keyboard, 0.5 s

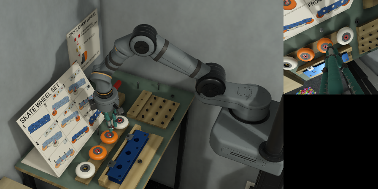R -118 1214 1183, 8 100 6, 10 -7 99, 20. Base. Camera 1304, 1 66 75, 100 -1 0

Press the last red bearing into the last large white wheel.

> a50 r10 s104 e7 x20
